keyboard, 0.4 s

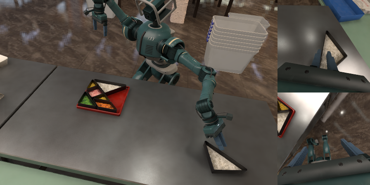R -219 582 1295, 0 100 0, -66 0 75, 110. L 449 765 543, 49 70 -52, -69 -6 -72, 20. Base. Camera 837, 5 65 76, 100 -7 0

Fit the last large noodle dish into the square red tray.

L> d16 f14 s15
